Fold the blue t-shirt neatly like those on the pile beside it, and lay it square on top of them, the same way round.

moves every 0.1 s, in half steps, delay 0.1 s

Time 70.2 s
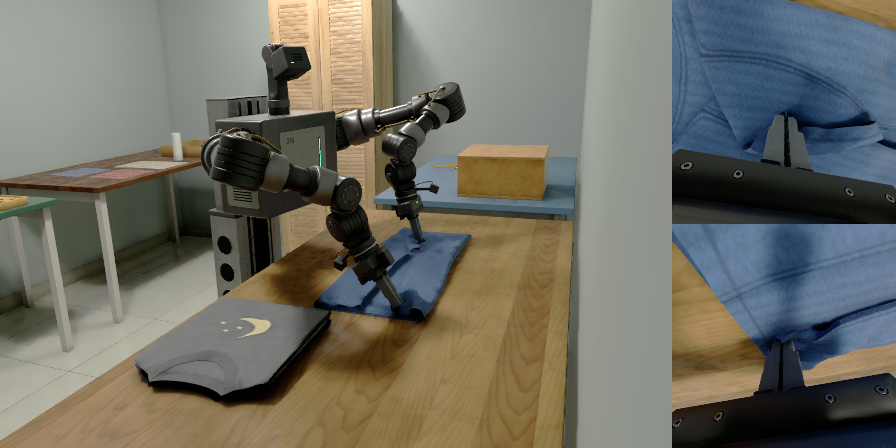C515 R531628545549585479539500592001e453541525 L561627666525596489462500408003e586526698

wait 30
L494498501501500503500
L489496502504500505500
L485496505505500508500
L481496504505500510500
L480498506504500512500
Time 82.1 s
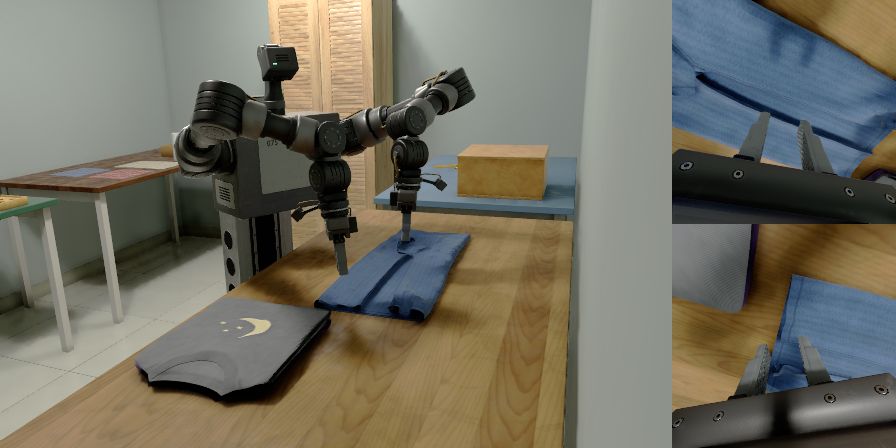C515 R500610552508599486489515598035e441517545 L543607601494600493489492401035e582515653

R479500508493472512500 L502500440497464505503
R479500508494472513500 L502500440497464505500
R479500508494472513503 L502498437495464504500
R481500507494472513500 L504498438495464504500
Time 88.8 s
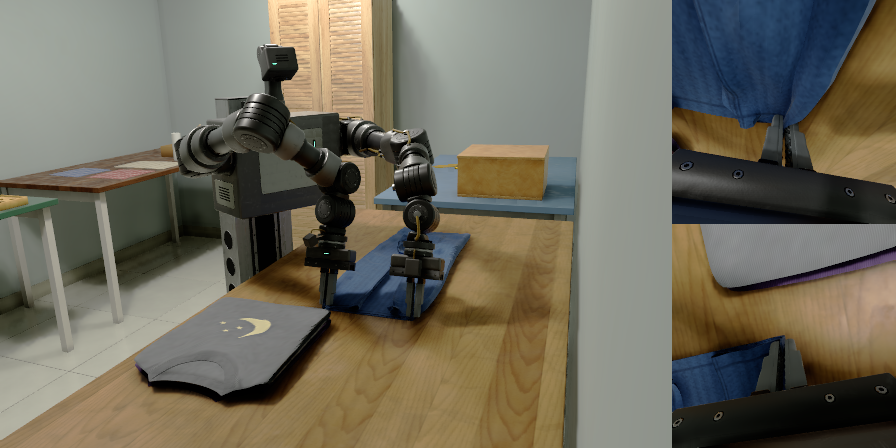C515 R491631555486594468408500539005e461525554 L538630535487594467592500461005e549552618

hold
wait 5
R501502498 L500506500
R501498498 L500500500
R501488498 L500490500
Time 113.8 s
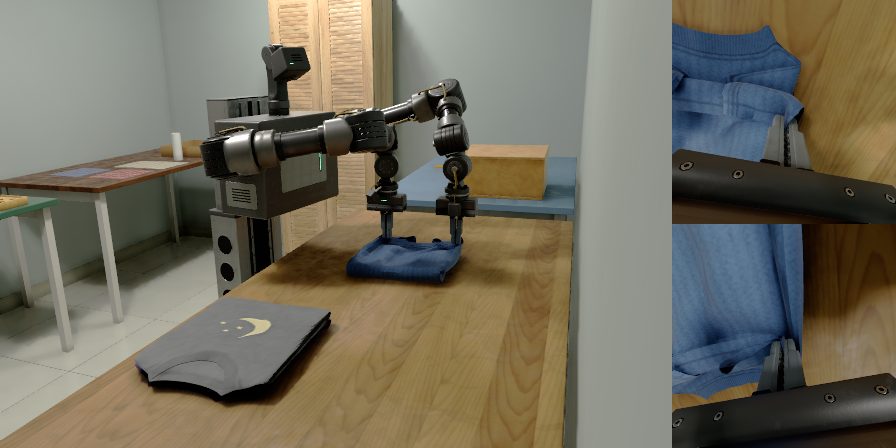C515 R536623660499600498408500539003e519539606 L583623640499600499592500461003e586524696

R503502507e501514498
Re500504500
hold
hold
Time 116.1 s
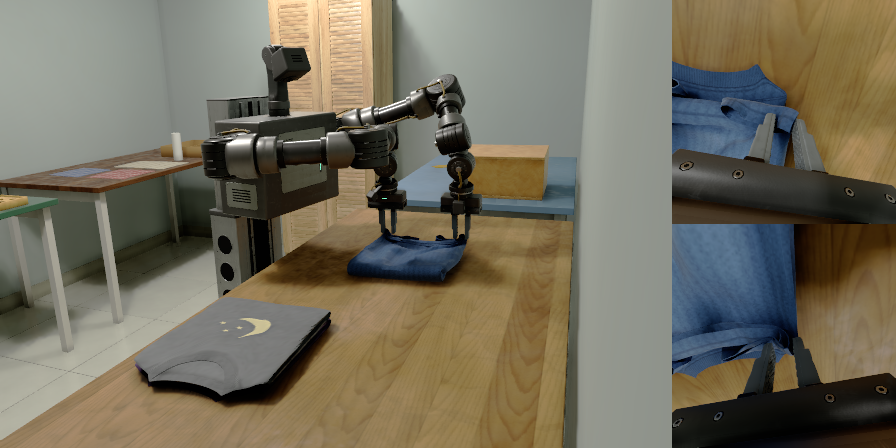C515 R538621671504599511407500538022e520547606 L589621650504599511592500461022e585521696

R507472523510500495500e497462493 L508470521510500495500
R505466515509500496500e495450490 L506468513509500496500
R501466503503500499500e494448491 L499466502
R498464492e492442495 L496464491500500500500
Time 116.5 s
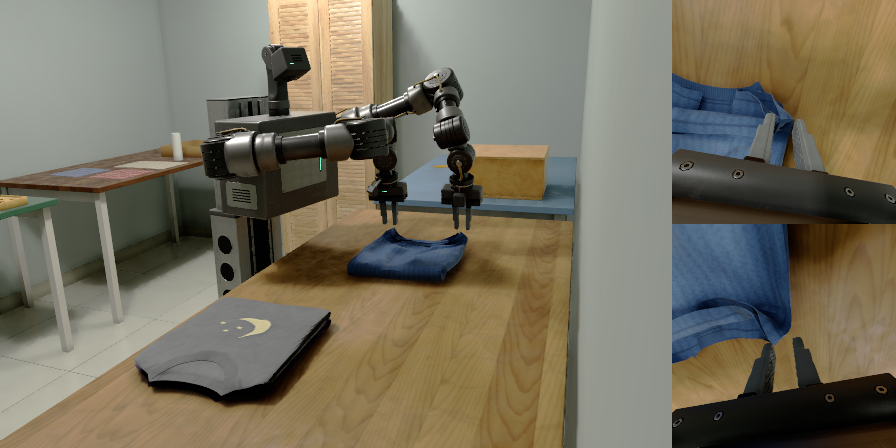C515 R539615675508598518408500539022e519541605 L591614654507598518592500461022e583516694

R494466484497500501500e489440495 L492466486497500501500
R491468480496500502500e488444490 L492468483497500501500
R492476483e488454493 L492476483
R494484487e491470492 L495484485497500501500
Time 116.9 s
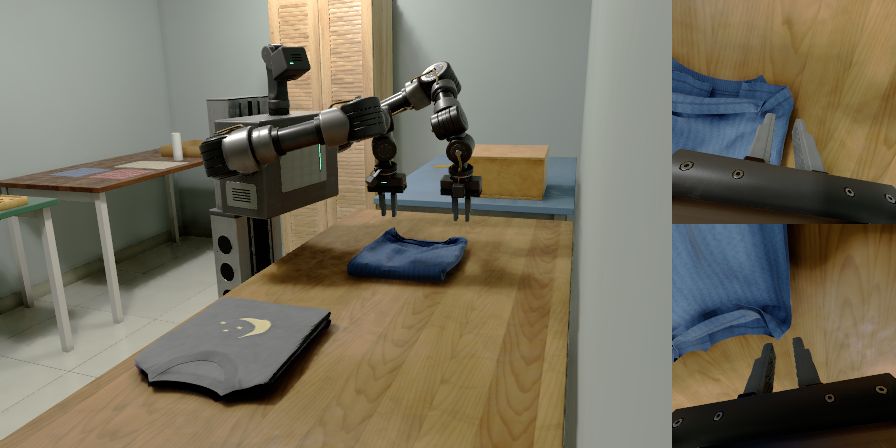C515 R538608672507598516408500538022e517529604 L589608651507598516592500461022e581511694

Re496488495
R499498497
hold
L500500500
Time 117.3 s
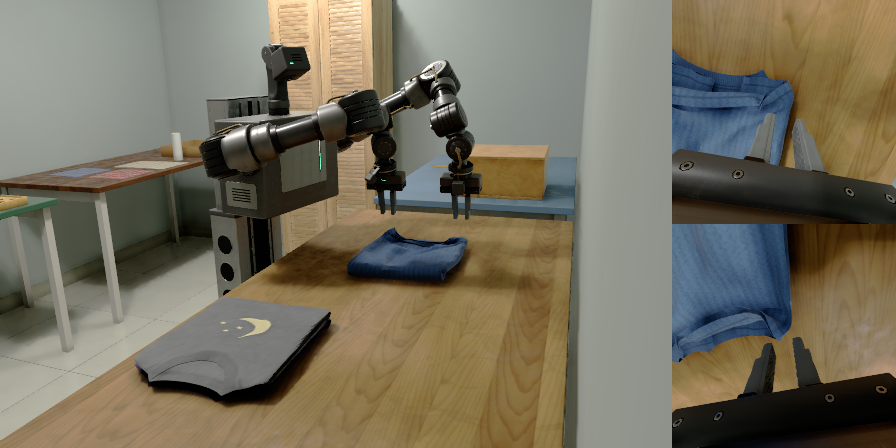C515 R538606671506598516408500538022e516525603 L589606649507599515592500461022e580510694

hold
hold
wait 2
R499498497500502500500 L498500496500502500500
R496498491499506502503 L495500492502506501503
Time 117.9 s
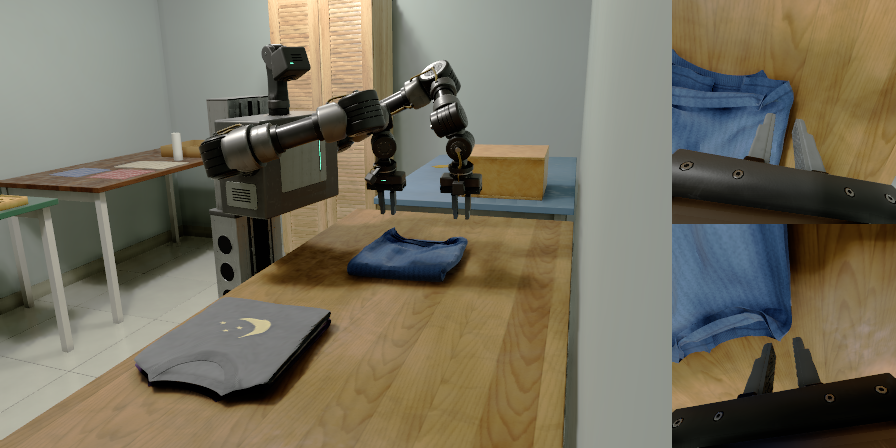C515 R538606671506598516408500538022e516525603 L589606649507599515592500461022e580510694

R494498484499510502500e495488490 L494498484501512503500
R491500477499516502505e494488487 L491498477498516503505
R487500468498522503500e493490477 L485498467498522503500
R485498460497528505500 L482500460498528503500
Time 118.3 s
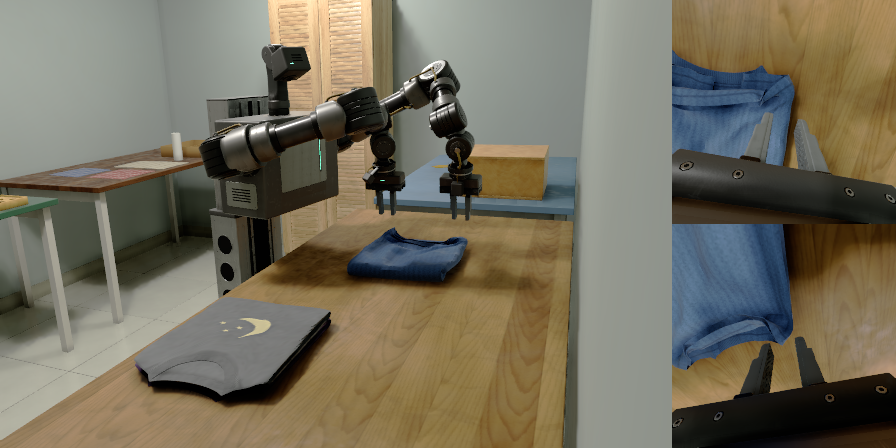C515 R537606668507599515411499545027e515524601 L588606646506599515589501454027e579510692

R485498453497532505500e488484466 L479500454497532505500
R483498449497534505503e484476466 L479498451497534505503
R481498448497536505500e485480464 L477498450498534506500
R480498449497536505500 L475498449498534506500
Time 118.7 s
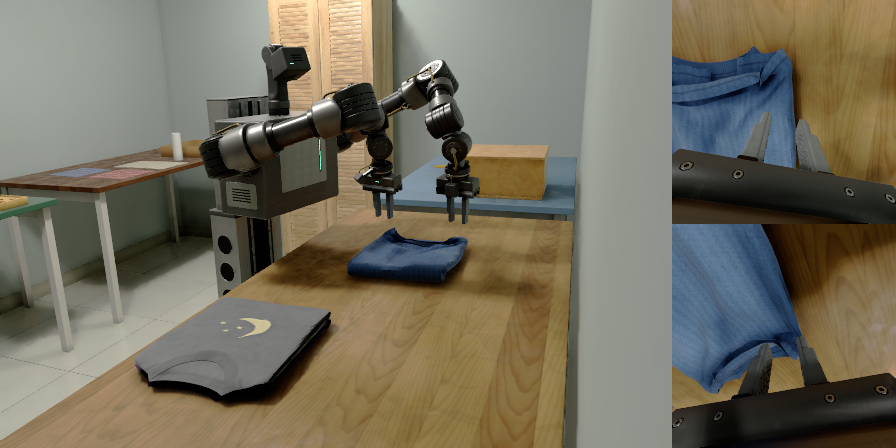C515 R533606659506599512423497564030e513521594 L584606637506599512577503436030e576510685

R479500447498536506500 L477500447497536505500
R481500448498534506504 L475500449497536505504
R481500448496536507500e482484465 L475500449497536505500
R478500448496536507500e478472472 L475500449497534505500
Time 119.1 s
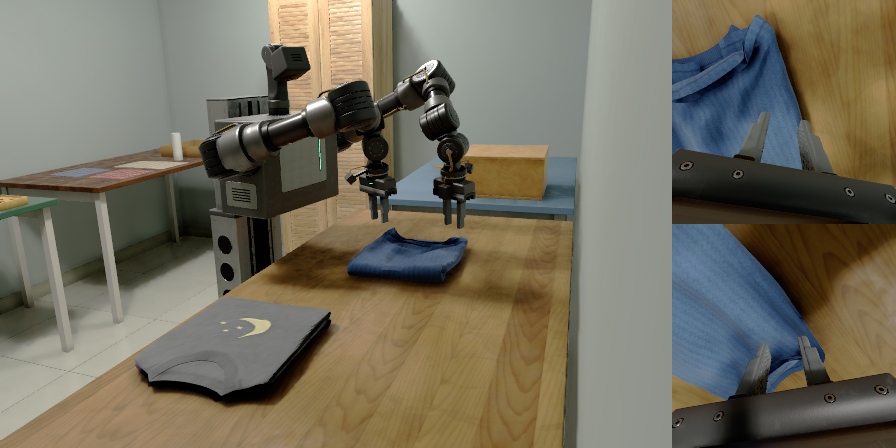C515 R529606648505599509442495581034e510520585 L579606627504599509557505418034e572510677

R478500448497534505500e476478466 L476500452497534505500
R481500448498534503503 L474502451497536505503
R480502445498536503500 L475504449498536503500
R480504445498536503500 L475506449498534503500
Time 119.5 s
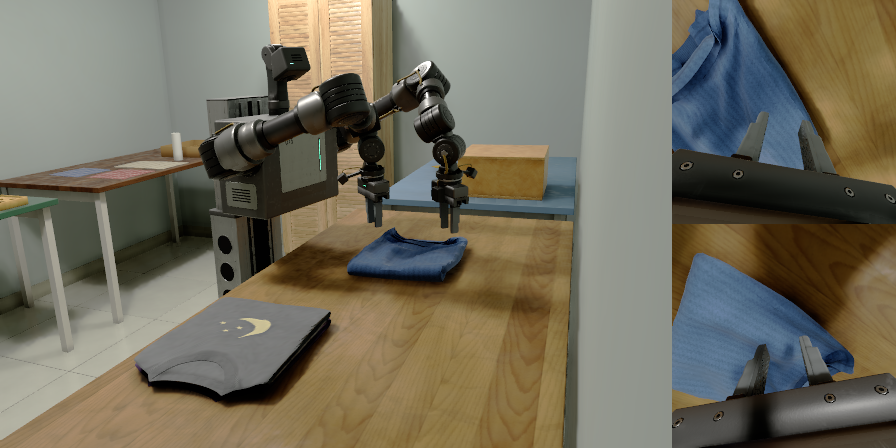C515 R525606637503600506465496594037e505516578 L573606616503600506534505406037e567511670

R479508447496536502500 L474508448497534501500
R479510447497536501503 L474508448497536501503
R478510446497536501500 L474510448496536502500
R479512444498534503500 L474512448498536503500e474524462
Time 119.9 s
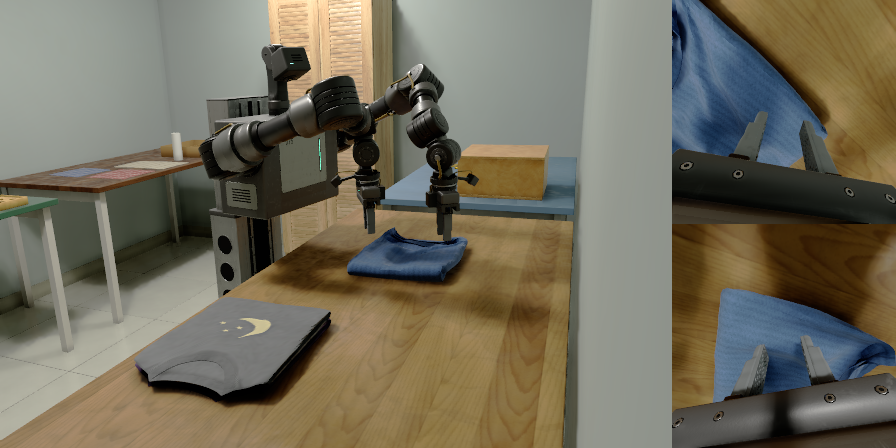C515 R520607625503600503491497600040e501517569 L568608605502600504509504400040e560513661

R480514445498536503500 L472514447498536503500e477534462
R479514447498536503503e470496465 L472516447496536502503e474532460
R480514449497532501500e471492467 L474514451497532501500e471532463
R481512452497530501500 L476514456497530501500e472532466
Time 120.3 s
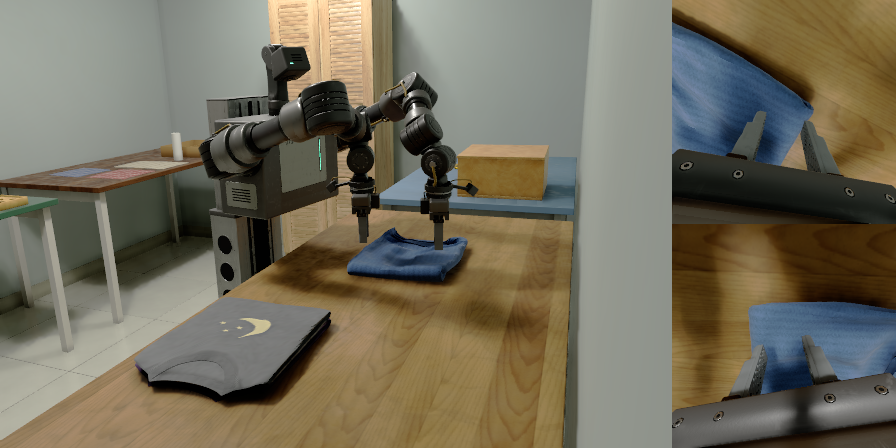C515 R516610614501600502517498598043e495519560 L562611594501600502483502402043e554519653

R484510462499526502500 L480512464499524502500
R489510469499520502504 L485510472499520502504
R492506479499512502500 L491506480497514501500
R496502488499508502500 L495502490
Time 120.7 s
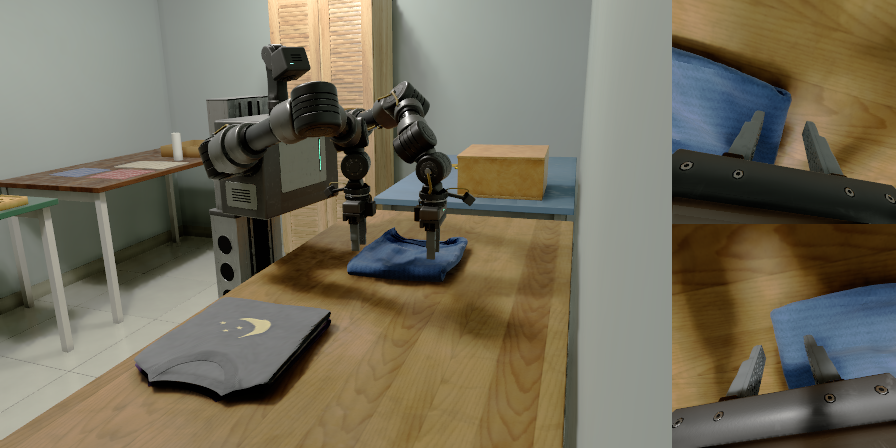C515 R512613605501600500536499593047e490519554 L558613586500600501465501406047e548524646

R498500496 L498500496500502500500
hold
hold
hold
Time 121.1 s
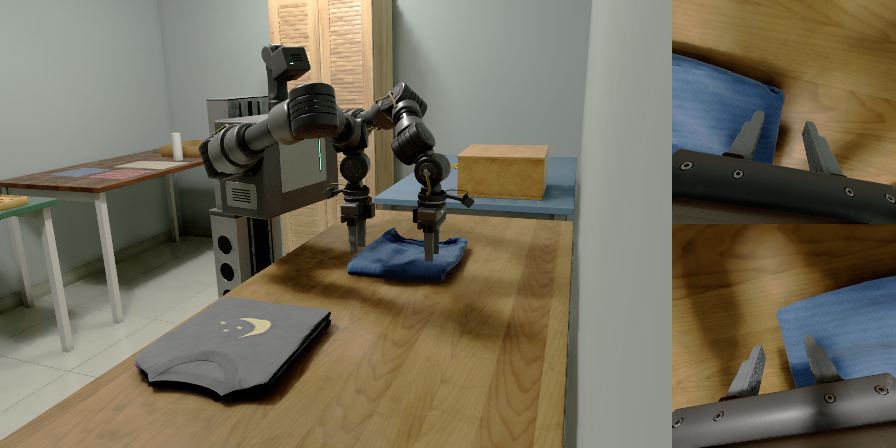C515 R511613604500600500539500592047e489520553 L557613585500600501461501408047e547525645

R501508503 L499508502
R501516503501500498500 L501516503501500498500
R501528503504500498500 L500528504504500498500e500526493
R502534501507500497500 L500534504504500498500e499532490
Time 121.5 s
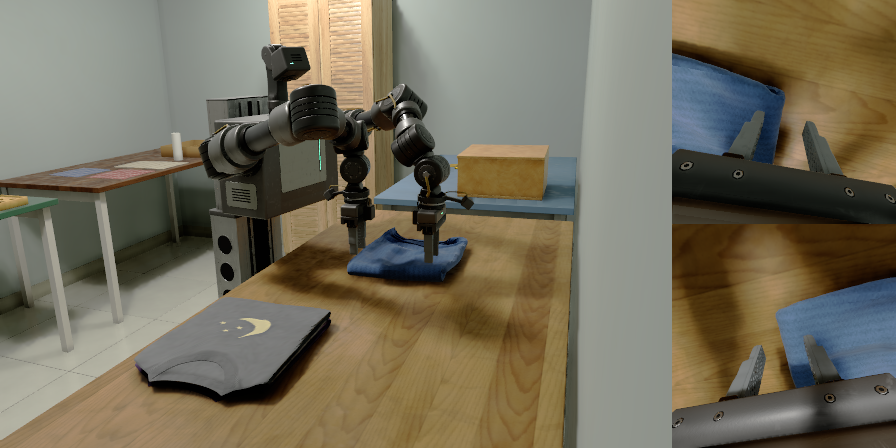C515 R512615604500600500539500592047e490521553 L557615585500600501461501408047e547526645

R503538502507500497500 L497538505506500499500e496534488
R502538504506500499500 L500534504506500499500e495532490
R501538506506500499500 L498536506504500498500e495534490
R501536506505500496500 L498534506505500496500e492532490
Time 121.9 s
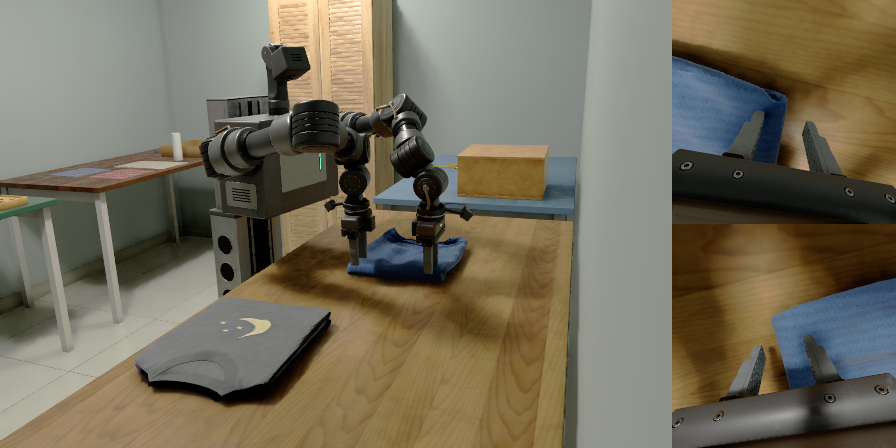C515 R512622604502600504539495592047e490529550 L557623586501600505461505408047e546533643

R501528503504500498500 L497528505
R499520502504500498500 L498520503504500498500
R501510503 L501512503
R499504502
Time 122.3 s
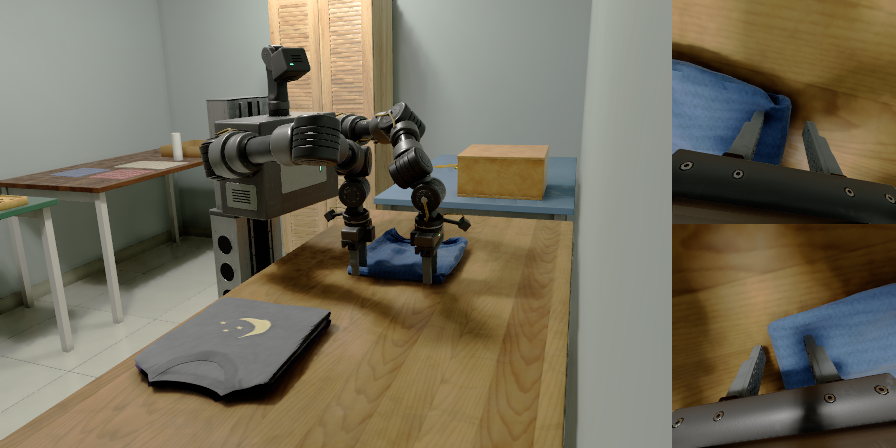C515 R512629605503600508539492592047e490535548 L556629587503600507462508408047e545538641

hold
R500500500
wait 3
R500502500 L500502500
R500504500 L500504500
R500506500 L499506502
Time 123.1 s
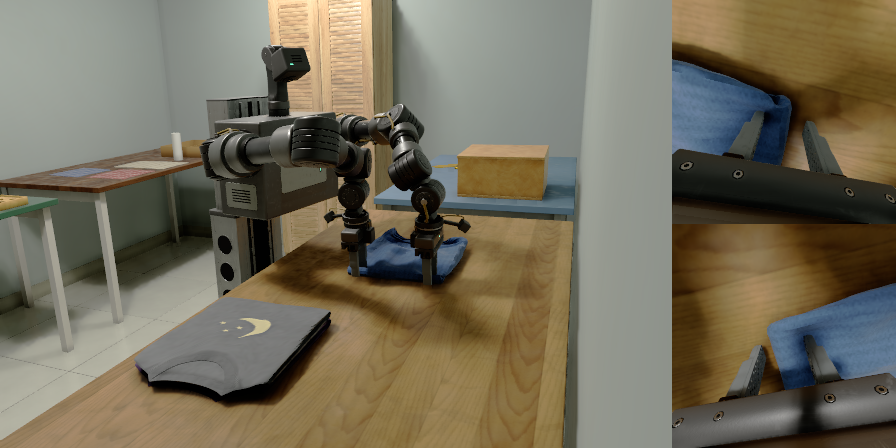C515 R512629605504600508539491592047e490536548 L556629587504600508462509408047e544539641

R502506501 L499506502
R501506503
R499506502 L502504501
R500506500 L502504501
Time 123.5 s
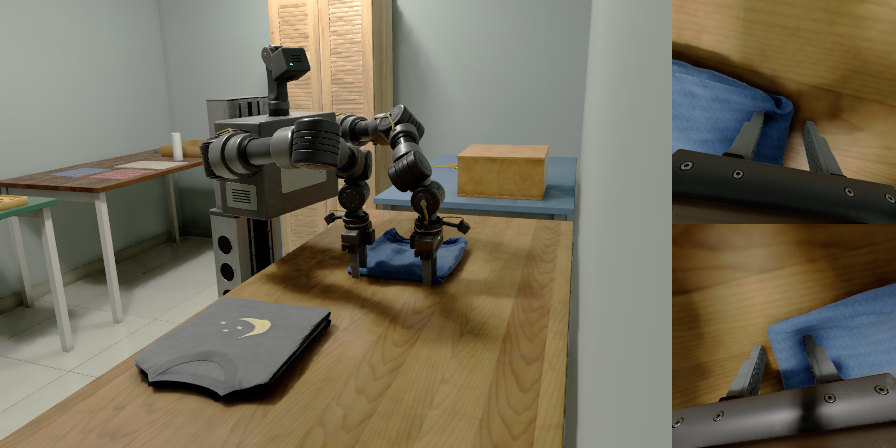C515 R512630605504600508539491592047e490537548 L556630587504600508462509408047e544539641

L500504500
L500506500
R500504500499498502495 L502506501500500500495
R501504503
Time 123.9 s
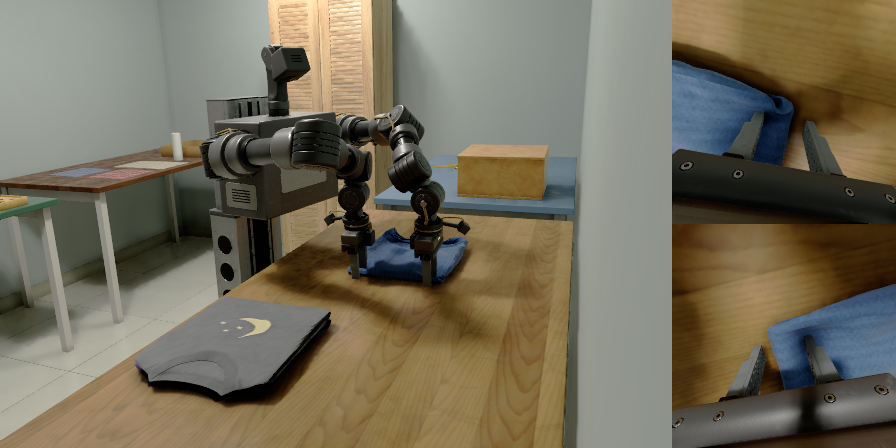C515 R512631605504600508539491592047e490537548 L556630587504600508462509408047e544540641

R501504506500500500490 L502504504499500502490
L504504505
R501506503499500502495 L502506504500500500495
R502506504 L502506504
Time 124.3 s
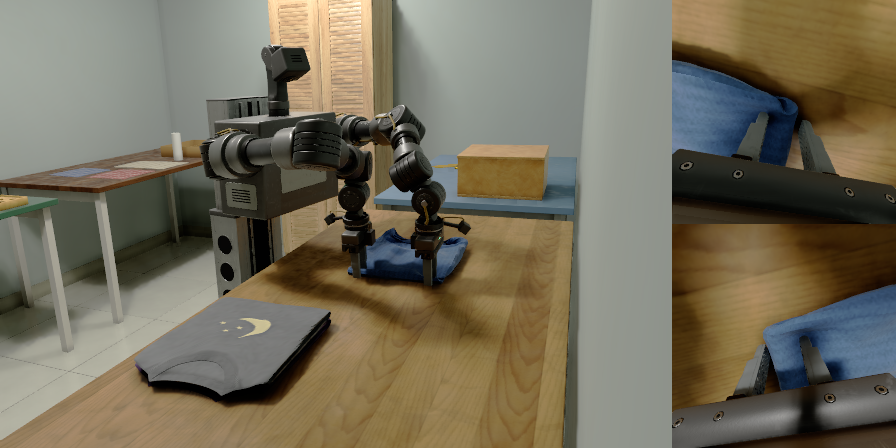C515 R513631606504600508538491592037e491538548 L557630588503600507462508408037e545539641

R502504504499500502495 L502506504500500500495
R502504504 L504506505
R502506504500500500495 L504506505499500502495
R502506504 L504506505
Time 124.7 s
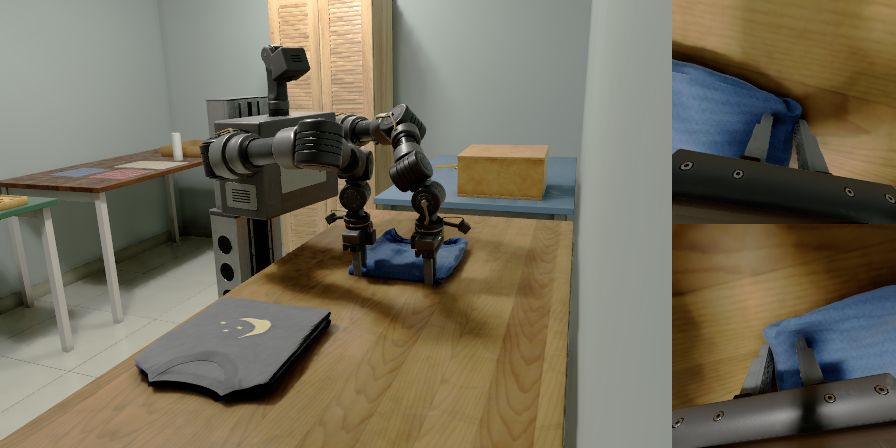C515 R513631607504600508538491592028e492538549 L557630589504600508462509408028e546539642

R502506504499500502494 L504508505500502500495
R501506506 L504506505
R501506506500500500494 L504506505500500500494
R504506505 L504508505
